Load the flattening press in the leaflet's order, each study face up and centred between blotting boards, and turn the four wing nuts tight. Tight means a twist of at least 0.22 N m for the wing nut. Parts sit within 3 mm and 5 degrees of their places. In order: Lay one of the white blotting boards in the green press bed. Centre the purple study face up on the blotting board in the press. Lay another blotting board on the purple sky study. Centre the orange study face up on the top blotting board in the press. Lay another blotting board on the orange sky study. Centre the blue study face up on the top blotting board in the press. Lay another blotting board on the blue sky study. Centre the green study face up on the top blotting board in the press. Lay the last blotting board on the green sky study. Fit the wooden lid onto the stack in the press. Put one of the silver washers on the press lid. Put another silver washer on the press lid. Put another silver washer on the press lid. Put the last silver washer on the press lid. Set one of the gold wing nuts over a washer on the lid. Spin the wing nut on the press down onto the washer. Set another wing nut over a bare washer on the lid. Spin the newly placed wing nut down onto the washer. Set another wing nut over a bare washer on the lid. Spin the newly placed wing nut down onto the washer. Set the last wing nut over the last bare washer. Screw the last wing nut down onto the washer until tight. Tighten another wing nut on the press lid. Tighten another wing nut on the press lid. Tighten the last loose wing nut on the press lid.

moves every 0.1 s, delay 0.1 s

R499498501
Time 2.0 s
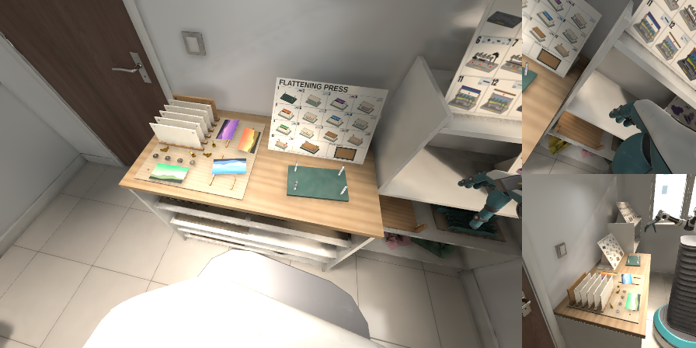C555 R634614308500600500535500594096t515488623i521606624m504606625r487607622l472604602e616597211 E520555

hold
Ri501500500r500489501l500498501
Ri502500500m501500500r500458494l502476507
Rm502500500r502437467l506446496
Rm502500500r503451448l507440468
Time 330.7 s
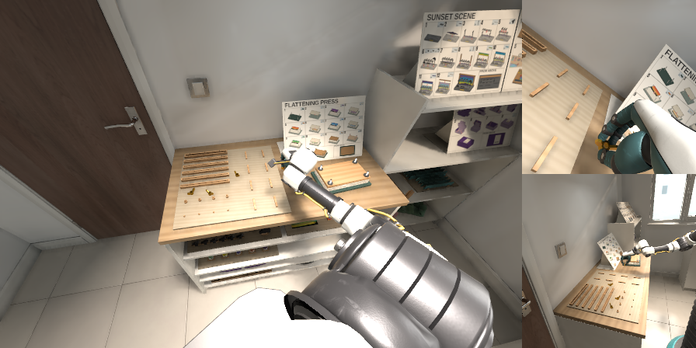C547 R535655409497597522489478597006t514535625i524556626m506557625r490543556l478542551e577614304 E460546

R558492509504508500500
R548493508503507500500
R534494506502505500500i497490496
R519496503
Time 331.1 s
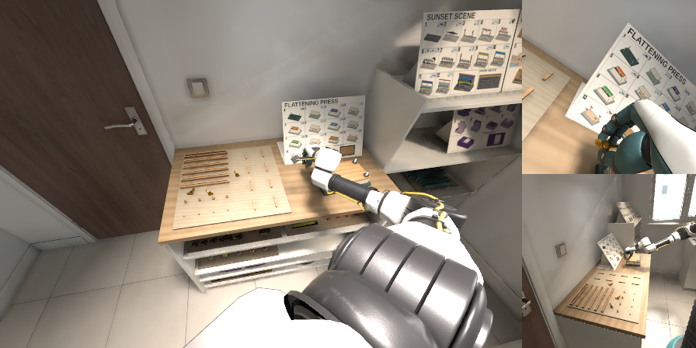C547 R555652412499596527498473596006t514535625i524556626m506557625r490543556l478542551e593597305 E460546

R508497500
hold
R499498499
hold
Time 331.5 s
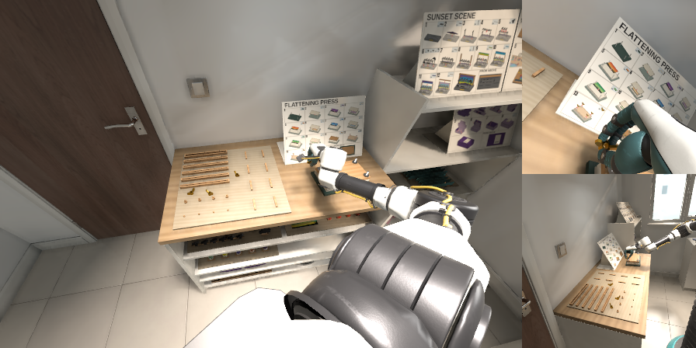C547 R561652413500596528500472596007t514535625i524556626m506557625r490543556l478542551e596592306 E460546

B503501497
B510504489
B521508476
B532512464
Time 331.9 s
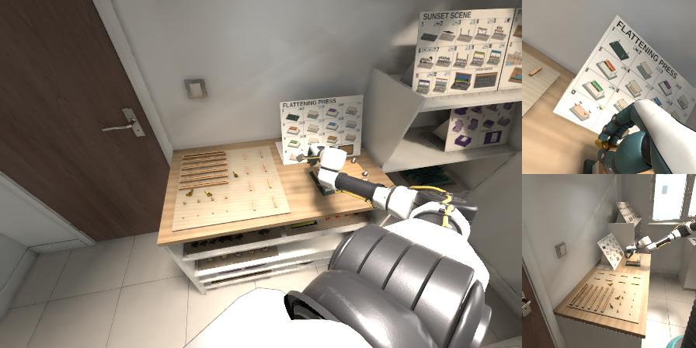C547 R560652414500596528500472596007t514535625i524556626m506557625r490543556l478542551e595592307 E460546

B541515456
B545516452
B547517450
B543515453
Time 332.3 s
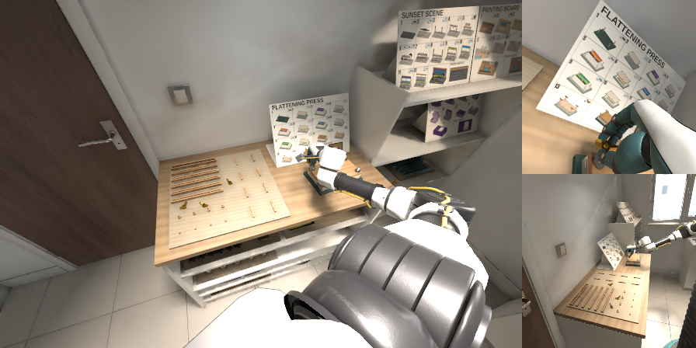C547 R560652414500596528500472596007t514535625i524556626m506557625r490543556l478542551e597593307 E460546

B537513459
B529510468
B519507479
hold
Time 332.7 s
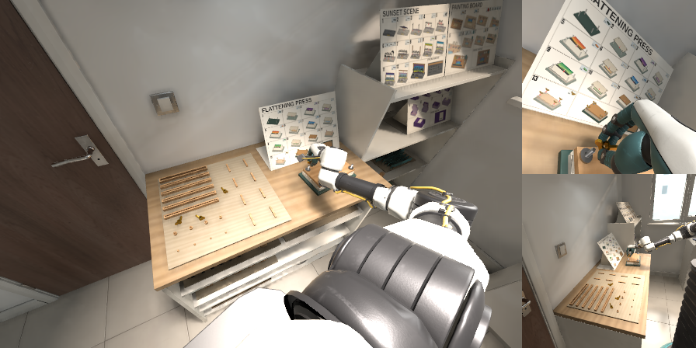C547 R562652413500596528500472596007t514535625i524556626m506557625r490543556l478542551e598592306 E460546

hold
hold
hold
hold
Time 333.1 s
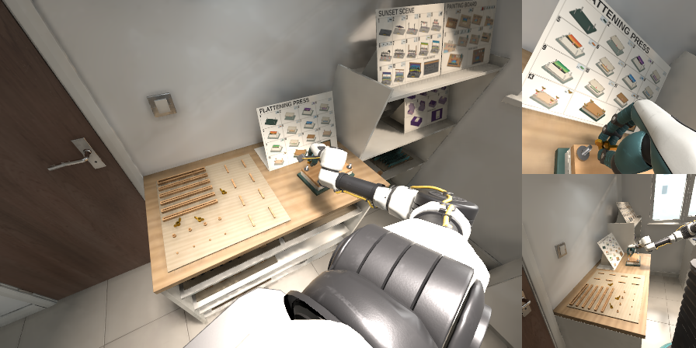C547 R561652414500596528500472596007t514535625i524556626m506557625r490543556l478542551e596592306 E460546

hold
hold
hold
hold
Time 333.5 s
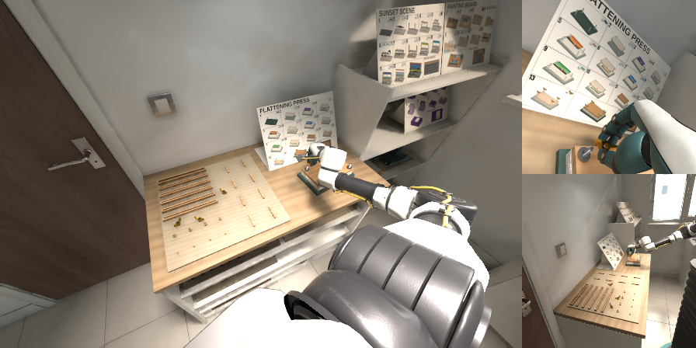C547 R561652413500596528500472596007t514535625i524556626m506557625r490543556l478542551e596592306 E460546

R496500497501505502500
R493503496502510504500
R492506497502510505500
R494507498502508504500
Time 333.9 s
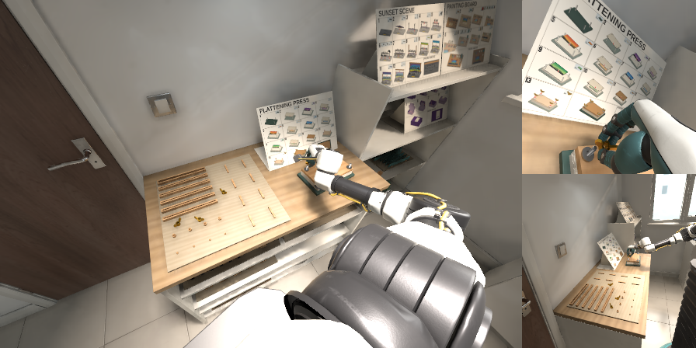C547 R559653413499596530509471595007t514535625i524556626m506557625r490543556l478542551e594596305 E460546

R497506499
R498504500
R500501502498500500500
R500500503496500500500
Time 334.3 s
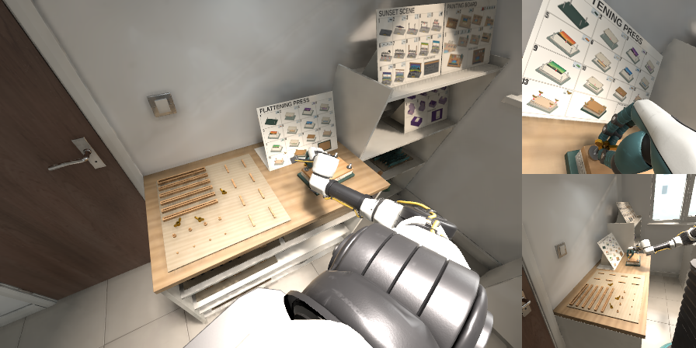C547 R558656413498595531515470594007t514535625i524556626m506557625r490543556l478542551e591602303 E460546

R501499503492500501500
R500500503488500502500
R500500503487500502500i498488495
R500500502487500501500t503520493i497487495m500492496
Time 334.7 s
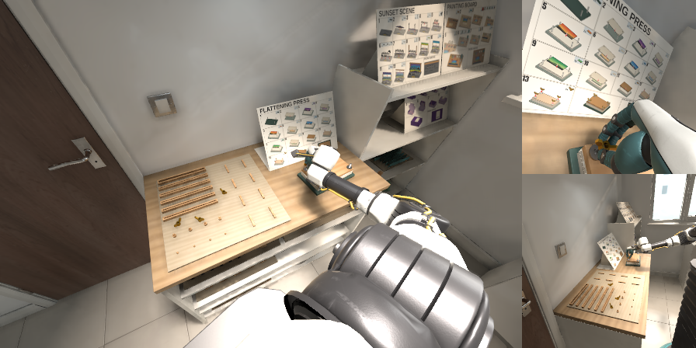C547 R558657414495598518515483597007t514535625i524556626m506557625r490543556l478542551e589602306 E460546

R500499502489500501500t503522492i497486495m500491496
R500499501492500501500t502517495i497489496m500493498
R500499500496500500500t503519494i498488495m500492497
Rt503517495i498489496m500493497
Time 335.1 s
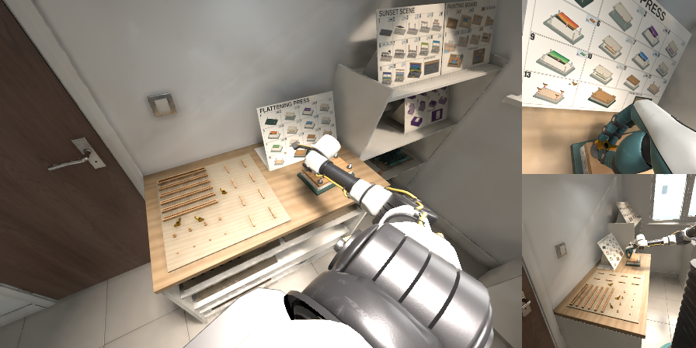C547 R558657414493600504515497599007t514534625i524555626m506557625r490543556l478542551e585602311 E460546

Rt503518494
R499498499500500500500i497490496
hold
hold
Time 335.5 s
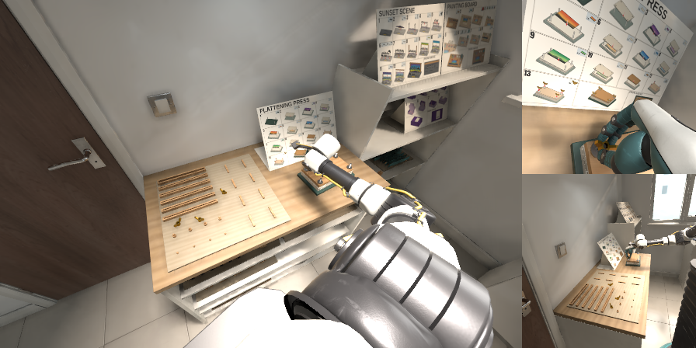C547 R558657414494600504515497599006t514534625i524554626m507557625r490543556l478542551e584602311 E460546

R500500499
R500503498
R500504498
R500505499
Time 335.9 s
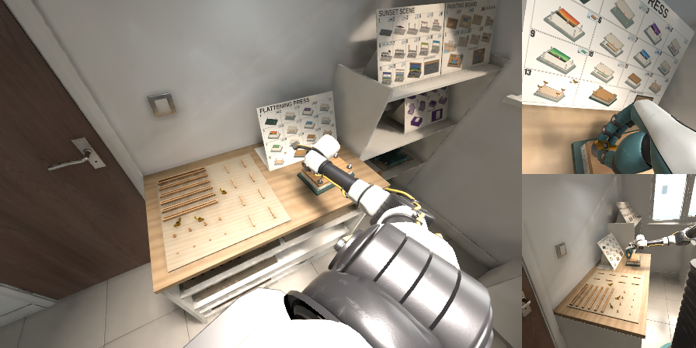C547 R558658414494600504515497599006t514534625i524555626m507557626r490543556l478542551e584603311 E460546

Rt504520493i497488495m499492496
Rt503513496i498492497m500495497
Rt501505499i499497499m500498499
Rt500499500i500501500m500501500
Rt500497500i500503500m500503501
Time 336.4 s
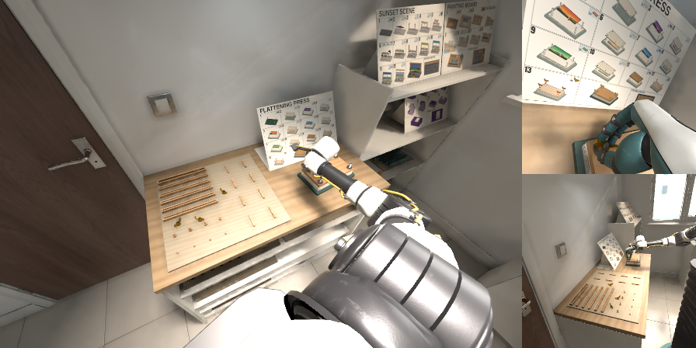C547 R558660414494600504515497599007t514534625i525555626m507557625r490543556l478542551e583604311 E460546

Rt500495499i500505499m500505500
Rt500486499i500513499m500516500r500498504l500499504
Rt501489499i499517499m500512499r500499503l500499503
Rt501494500i499511500m500507500r500498506l501498506
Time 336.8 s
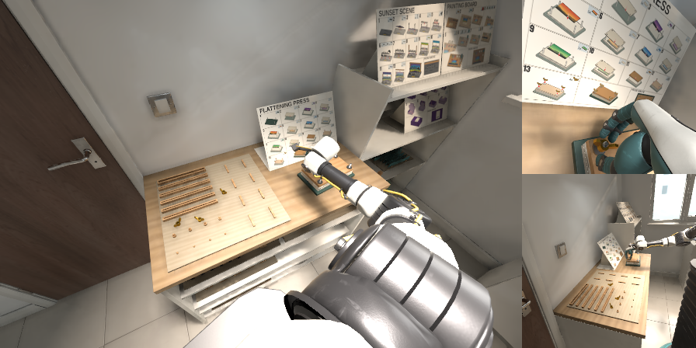C547 R559660414494600504515497599028t514524625i525565625m507569626r490542558l478541553e583604311 E460546

Ri499503500r500499504l500500503
Rt500501500r500500504l500500503
Rr500500502l500500502
Rr500500502
Rr500500502
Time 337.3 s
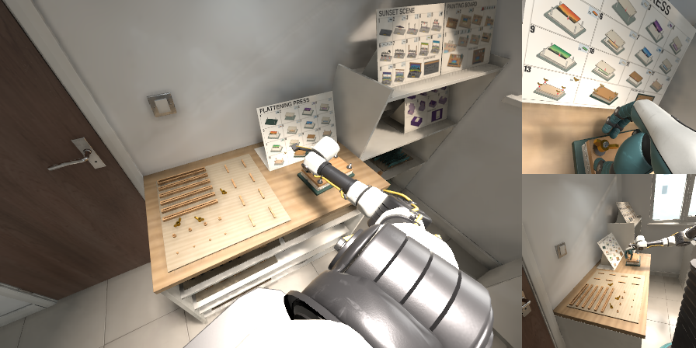C547 R558660414494600504515497599035t515521624i524572625m507572625r490541564l478540558e583604311 E460546

Rr500500502l501500501
Rr500499501
R498498500r500499501
R492498506498500497500
R487499513496501494500l500499500
R487498518497500495500
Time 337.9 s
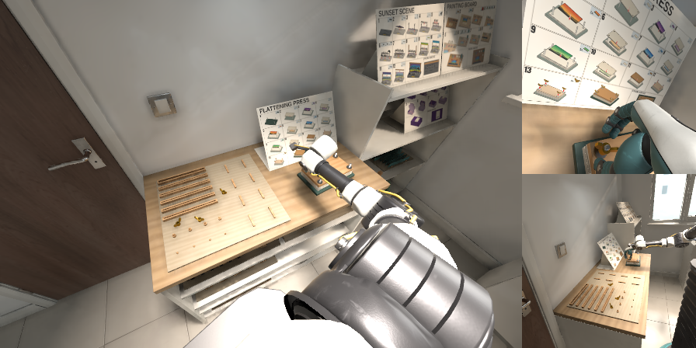C547 R557660416496600502515499599035t515522624i524572625m507572625r490540566l479540559e580605312 E460546

R492499519499500497500
R502498518
R510498515t502504500
R517498509t501506500
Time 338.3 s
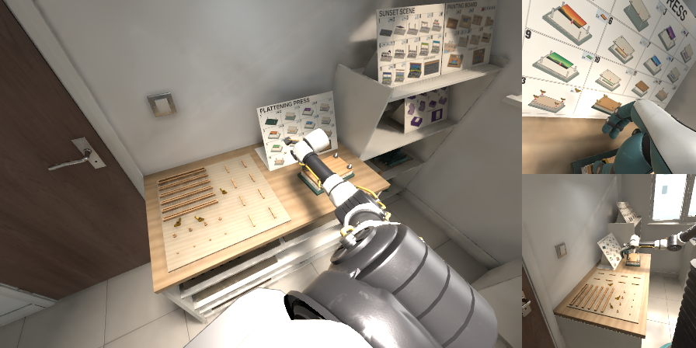C547 R556660424500600500516500599040t515517625i524572625m507572625r490540566l479539559e567609319 E460546

R520498501
R520498492t498506499
R517498485t496504499
R509499479t495502499
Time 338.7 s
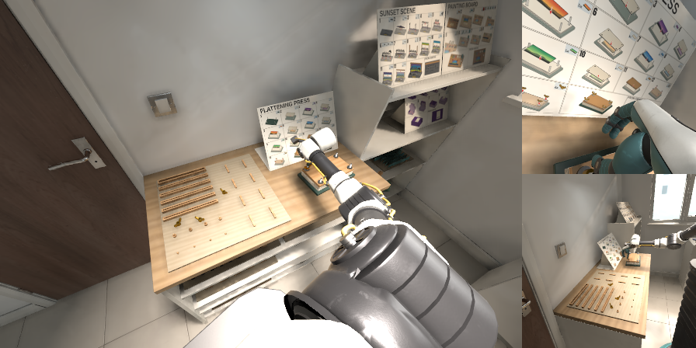C547 R563660424500600500516500599032t519524624i524572625m507572625r490540566l479539559e569606319 E460546

R500499477t494499500
R490499479t496496501
R484499485t497494501
R479499495t500494501
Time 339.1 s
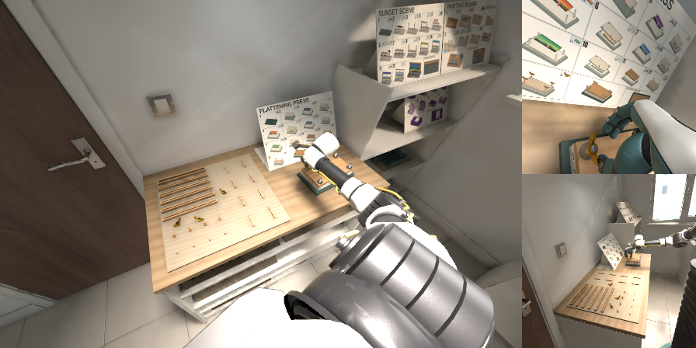C547 R562660416500600500516500599031t512526624i524572625m507572625r490540566l479539559e578605314 E460546

R478499503t502495500
R483498512t503496500
R489498517t505498500
R498498519t506501500
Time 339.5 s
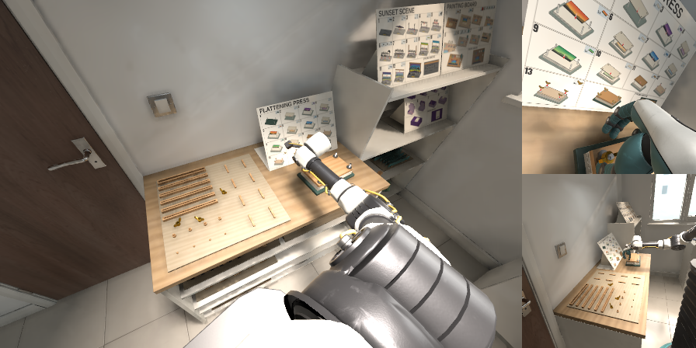C547 R556660418500600500516500599038t510519624i524572625m507572625r490540566l479539559e572609315 E460546

R505498518t506504500
R514498513t504506500
R518498506t502508500
R520498497t499509500
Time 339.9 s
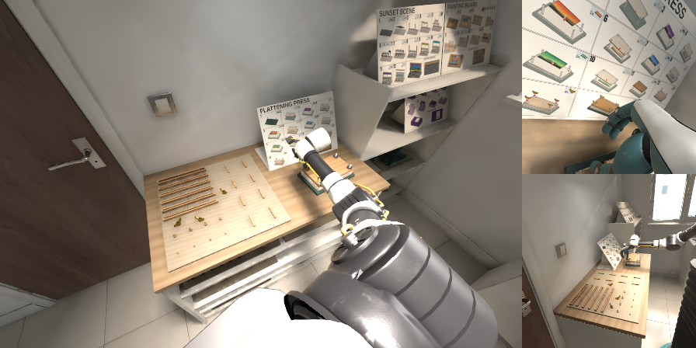C547 R558660425499600500516500599040t519517625i524572625m507572625r490540566l479539559e565608320 E460546

R519498489t497507499
R514498482t495505499
R507499478t493502499
R497500478t491498500
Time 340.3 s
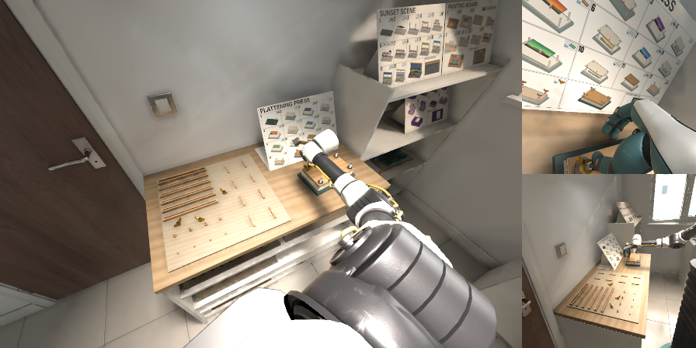C547 R564660421500600501516499599028t521529623i524572625m507572625r490540566l479539559e573606317 E460546

R489500481t492494501
R482499489t496492501
R478499498t499493501
R480498507t502494501
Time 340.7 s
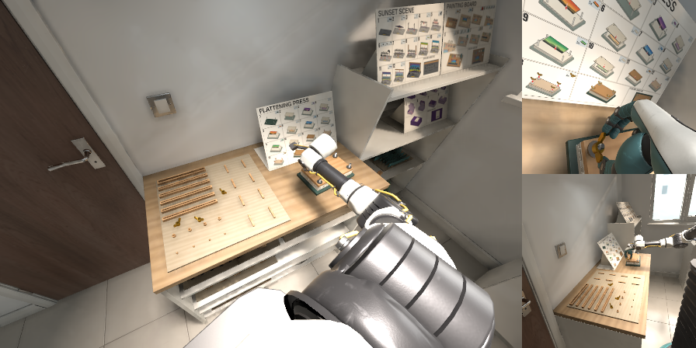C547 R560660416500600500516500599031t510525624i524572625m507572625r490540566l479539559e577606313 E460546

R485498514t504496501
R493499518t506498501
R501499519t507501500
R510498516t506504500
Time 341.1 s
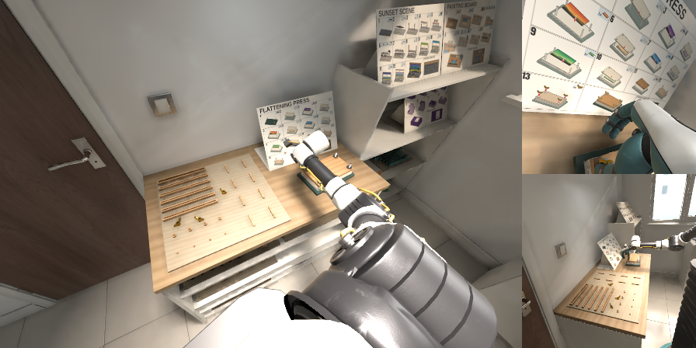C547 R555661422500600500516500599042t512515625i524572625m507572625r490540566l479539559e568609317 E460546

R516498511t504507500
R520498502t501509499
R521498493t498509499
R517498485t496507499
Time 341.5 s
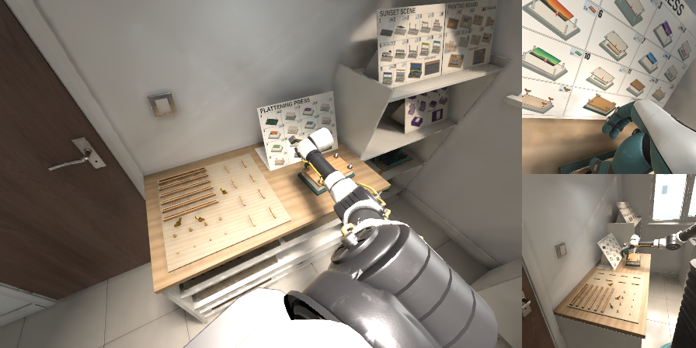C547 R560661425499600500516500599039t520518625i524572625m507572625r490540566l479539559e566607320 E460546

R511498479t493504499
R502499477t491500500
R493500478t491496500
R484500485t495493501
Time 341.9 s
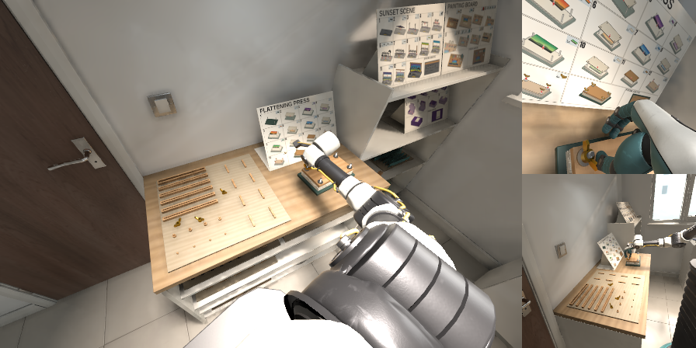C547 R563660418500600500516500599027t515530623i524572625m507572625r490540566l479539559e576605315 E460546

R480499493t498492501
R480498503t501493501
R482498511
R489498518t504497501
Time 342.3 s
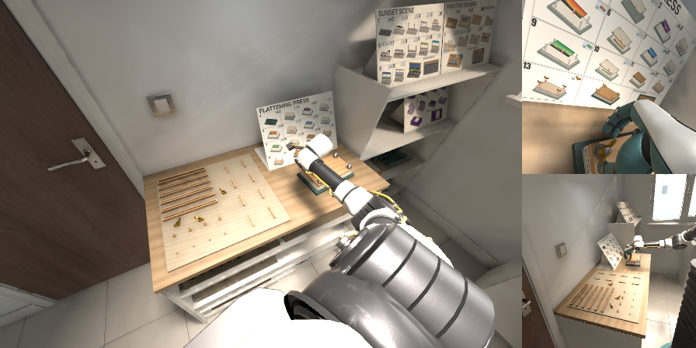C547 R556661417500600500516500599037t509520624i524572625m507572625r490540566l479539559e575608313 E460546

R496499520t506500501
R506499517t507503500
R513498513t506507500
R519498506t503509499
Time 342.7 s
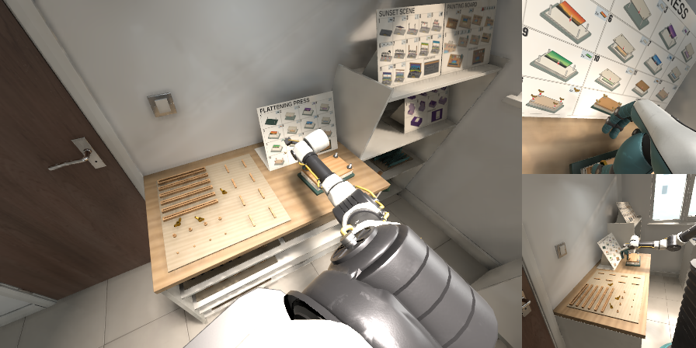C547 R556661423500600500516500599043t514514625i524572625m507572625r490540566l479539559e565609319 E460546

R521498498t499510499
R519498489t497509499
R514498482t494505499
R506498478t492502499
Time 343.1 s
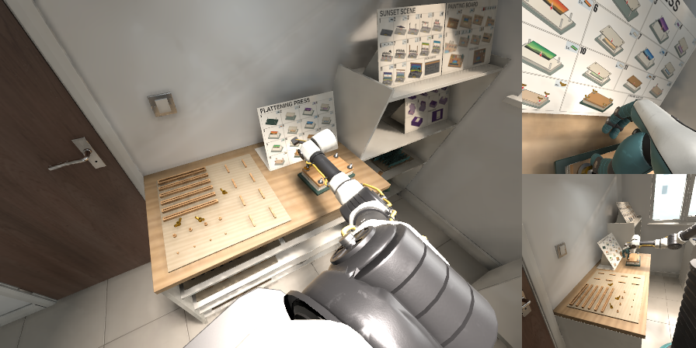C547 R563661423500600500516500599031t522525624i524572625m507572625r490540566l479539559e570606319 E460546

R498500478t491498500
R489500481t492494501
R482499488t496492501
R479498498t499493501
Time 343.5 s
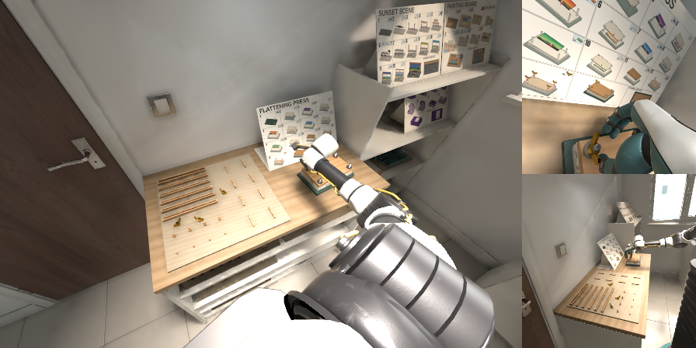C547 R561661416500600500516500599030t511527623i524572625m507572625r490540566l479539559e577606313 E460546

R480499507t502494501
R486499514t504496501
R492499517t506498501
R497498512t507501501
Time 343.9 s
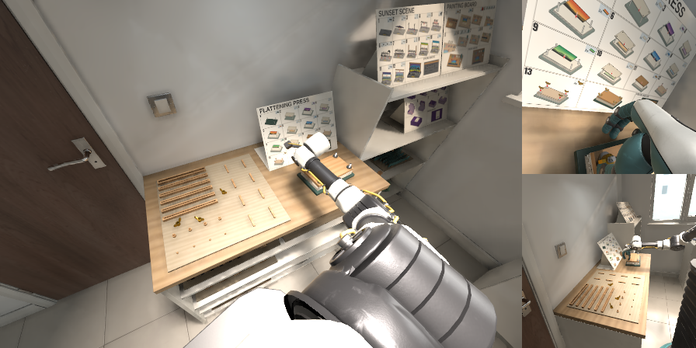C547 R555661419500600500516500599038t509519624i524572625m507572625r490540566l479539559e571609315 E460546

R499497505t507505500
R499491497t506508500
R500484492t505510499
R512477485t504510499
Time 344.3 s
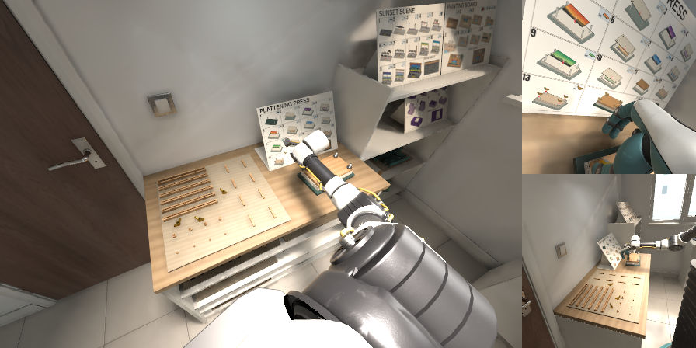C547 R554660421500600500515500599041t516516625i524572625m507572625r490540566l479539559e568609317 E460546

R522475481t502508499
R518482485t499502500
Rt497498500
hold
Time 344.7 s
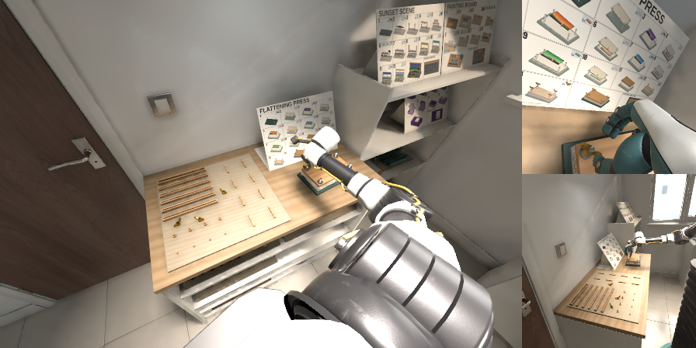C547 R560653415500600501516499599032t518525624i524572625m507572625r490540566l479539559e583601313 E460546

hold
hold
hold
R492496497500500501500t500504500i500496500m500495500
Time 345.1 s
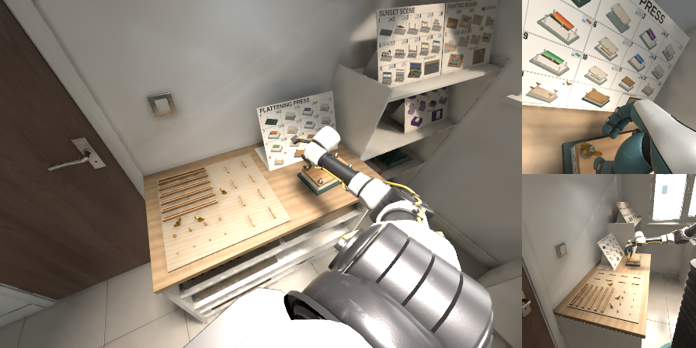C547 R561652415500600500516500599035t515522624i524572625m507572625r490540566l479539559e584600313 E460546

R481494495
R464492491501500502500t500501500i500499500m500499500
R450491488502501503500t500507499i500498500m499497499r500500499
R442494486502502503500t500499500i500501500m500499500r499500500
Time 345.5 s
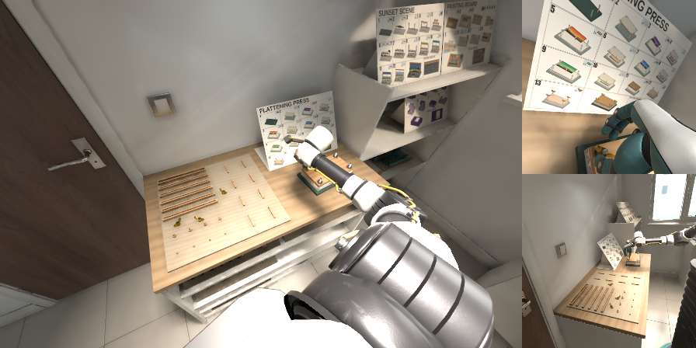C547 R550650413498600501516499599028t515525624i524569625m507568625r490540566l479539559e581603313 E460546

R438499484502503503500t500506499i500497500m500496499r500500499
R436505482502504502500t500498500i500499500m500501500r500500501
R438509481501506500500
R438511480500507499500
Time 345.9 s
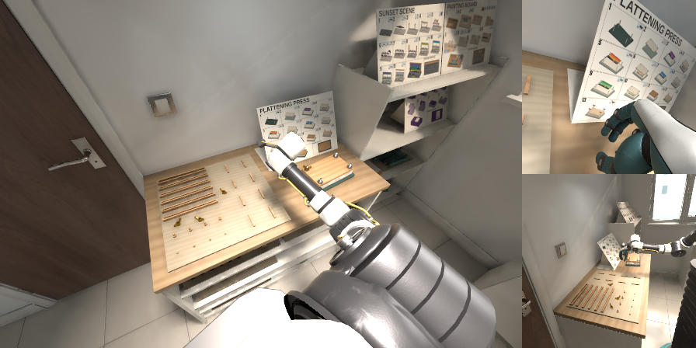C547 R529651408494600504520497598022t516529624i524567625m506566625r490540566l479539559e563617310 E460546

R437512480499507498500
R437512481498507497500
R438511481498507497500
R438511482498506498500
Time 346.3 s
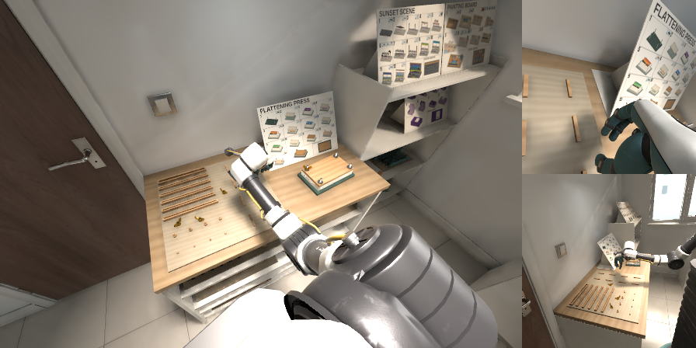C547 R500657399498600503531498595026t515526624i524567625m506568625r490540567l479539559e533627305 E460546

R440511482498506498500
R443511482498505499500
R448510482499504500500
R460508485500503500500
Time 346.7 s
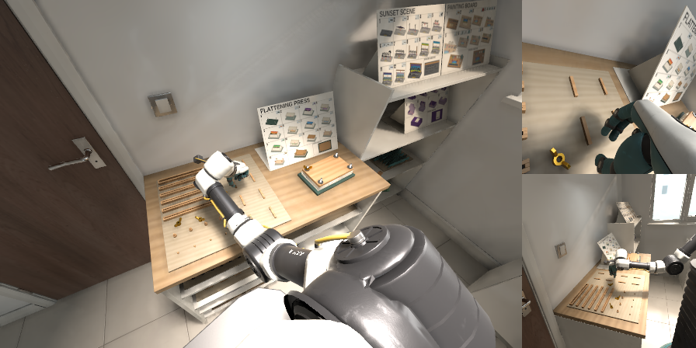C547 R479661393500600500538500593026t515526624i524567625m506568625r490540567l479539559e509624300 E460546

R473505489500502500500
R487502494
hold
hold
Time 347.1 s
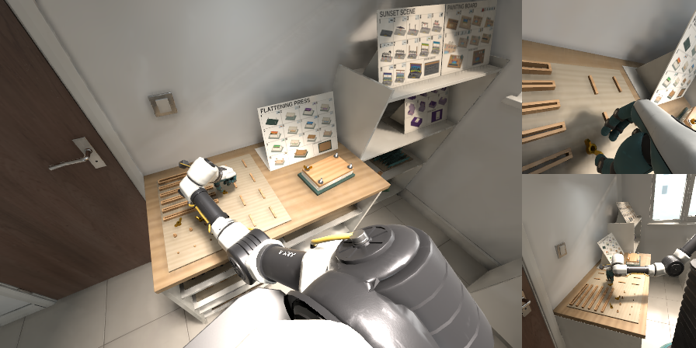C547 R467664389500600500541500591026t515526624i524567625m506568625r490540567l479539559e500621298 E460546

R500498499
R500499499500501500500
R498502499500507500500
R497507499501513500500
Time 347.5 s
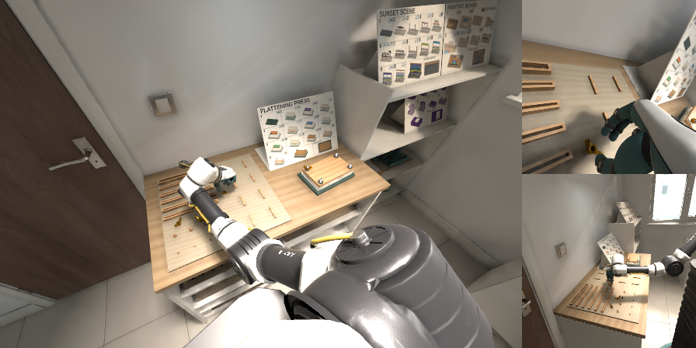C547 R466664389500600500541500591026t515526624i524567625m506568625r490540567l479539559e500621298 E460546

R497513500501514500500
R498516500500511500500
R499514499500506500500
R500510499
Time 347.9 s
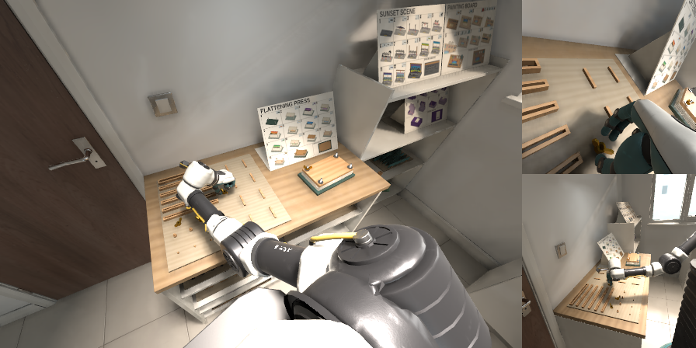C547 R465671389500600500557500582026t515526624i524567625m506568625r490540567l479539559e497617301 E460546

hold
R500500499
hold
Rt500503500i500496500m500496500
hold
